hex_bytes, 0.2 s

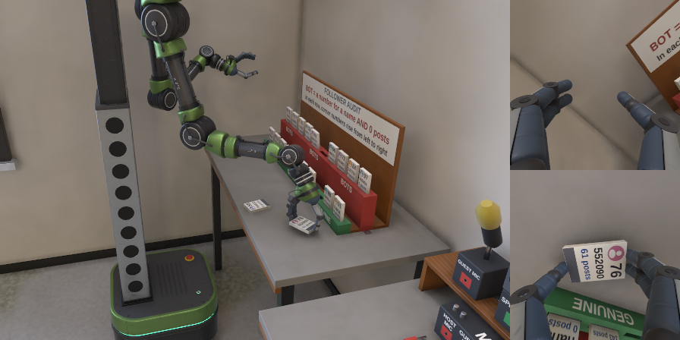R 179 791 1262, 0 100 0, -72 0 69, 79, tips 0 -46 145, 12 50 146, -12 50 146. L -2 448 2156, 98 -6 19, 17 74 -65, 65, tips 0 42 145, 12 -41 147, -12 -41 147. Base. Camera 824, 1 43 90, 100 -1 0

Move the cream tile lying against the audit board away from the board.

8067FF84C7E57F47FF7E380080080080080080080080080080080080080080080079C800800800800800800800800800800800800
